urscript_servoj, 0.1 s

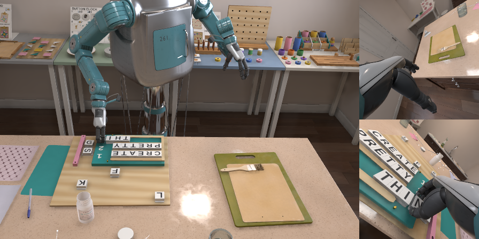R joints -55 9 19 124 -3 -41 42, 136 -412 46, 0 0 -100, 78 -63 0, 33, tips 15 22 125, 21 69 125, 4 71 125. L joints 24 31 -31 141 20 -111 46, 368 180 290, 0 0 -100, -100 0 0, 96, tips 15 12 123, 21 -106 124, 4 -106 125. Torso joints 552. Base. Camera 1261 -1027 960, -60 59 -54, 67 74 5
servoj([-0.9520, 0.1564, 0.3388, 2.1610, -0.0578, -0.7228, 0.7387]) # right
rq_move(167) # right
set_thumb([0.015, 0.022, 0.125]) # right
set_index([0.021, 0.069, 0.125]) # right
set_middle([0.004, 0.071, 0.125]) # right
servoj([0.4237, 0.5395, -0.5329, 2.4545, 0.3409, -1.9362, 0.8057]) # left
rq_move(0) # left
set_thumb([0.015, 0.012, 0.123]) # left
set_index([0.021, -0.106, 0.124]) # left
set_middle([0.004, -0.106, 0.125]) # left
set_torso([0.552])
set_base([0.000, 0.000, 0.0000])

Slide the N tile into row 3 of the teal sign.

servoj([-0.9285, 0.1412, 0.3237, 2.1530, -0.0786, -0.7306, 0.7343]) # right
rq_move(208) # right
set_thumb([0.015, 0.032, 0.123]) # right
set_index([0.021, 0.063, 0.124]) # right
set_middle([0.004, 0.068, 0.124]) # right
